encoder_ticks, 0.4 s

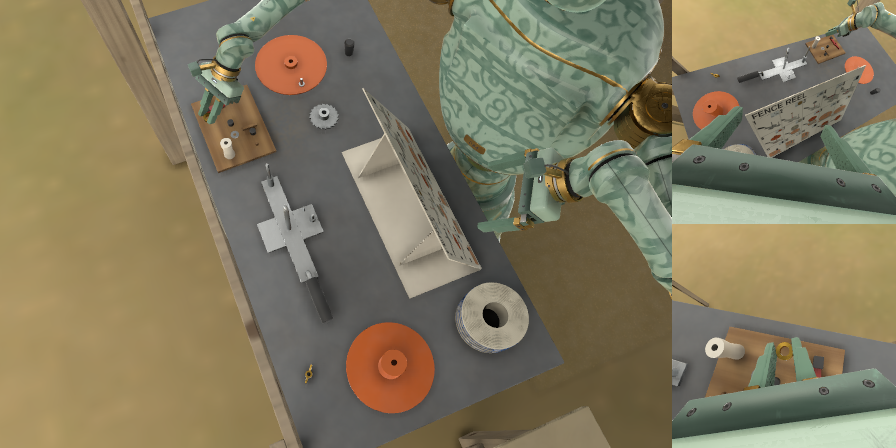R joints 15 64 -17 80 -126 50 -17, 514 -549 68, 62 1 -78, 3 -100 1, 23. L joints 82 54 -42 135 -114 101 -10, 363 129 404, 32 -55 -77, -87 -50 0, 110. Torso joints 396. Base. Camera 845 197 1276, -27 -24 -93, -70 71 2
2220,2773,1854,2960,620,2615,1850,23,2982,2662,1568,3588,755,3202,1932,110,396,0,0,2048

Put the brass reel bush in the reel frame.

2260,2813,1826,3108,606,2697,1866,0,2982,2662,1568,3588,755,3202,1932,110,396,0,0,2048
